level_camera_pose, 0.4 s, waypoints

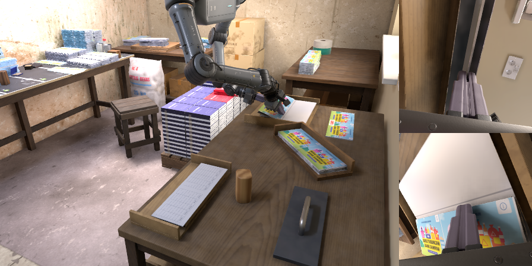R 378 568 1413, 47 78 42, -58 63 -52, 0. L 342 564 1566, 86 22 -46, 19 -98 -10, 1. Base. Camera 619, -1 43 90, 100 3 0
R594642603547578542442563448000 L585641642586522454519402490001 B500500500

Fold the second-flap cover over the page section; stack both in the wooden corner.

R592646603547578541442562448000 L585641642586522454519402490000
